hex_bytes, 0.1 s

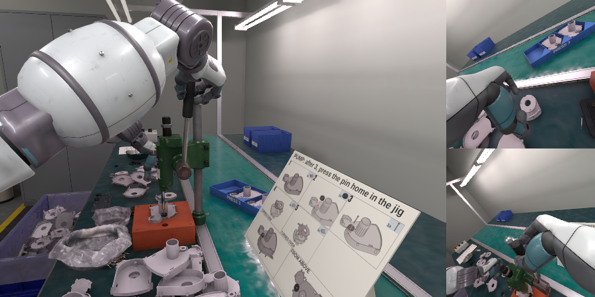R -85 36 743, -48 56 68, 84 5 54, 19, tips 21 40 152, 30 79 154, 6 80 154. L -242 390 1092, 0 100 0, -75 0 -66, 29, tips 24 -24 133, 25 -92 135, 9 -54 93. Base. Camera 1231, 0 23 97, 100 -1 0

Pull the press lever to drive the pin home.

81E77182A79C7C477DF69800800800800800800800800800800800800800800800C13800800800800800800800800800800800800
